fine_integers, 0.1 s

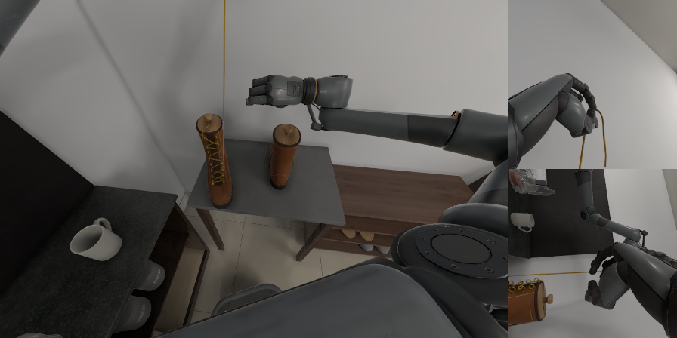R 561 -135 392, 65 65 -38, -43 73 53, 3, tips 17 32 107, 25 60 109, 6 44 75, -13 40 67. L 580 -116 725, -4 -98 -19, -53 18 -83, 0, tips 17 -39 108, 24 -50 108, 6 -44 65, -13 -42 58. Base. Camera 125 -21 629, 62 -17 -76, -27 -96 0
56136,-13481,39218,-1876,20652,8905,328,1707,3235,10740,2515,6023,10898,560,4404,7455,-1309,4006,6656,58027,-11580,72457,5626,-20939,17121,0,1711,-3917,10796,2420,-4998,10845,560,-4406,6546,-1346,-4207,5782,0,0,0

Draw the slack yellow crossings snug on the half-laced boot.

56107,-13478,39242,-1876,20651,8905,311,1706,3255,10736,2529,6072,10902,560,4409,7444,-1328,4004,6667,57957,-11567,72787,5623,-20941,17128,0,1799,-4431,10557,2425,-4605,10591,560,-4407,6537,-1335,-4210,5774,-1,-2,-3
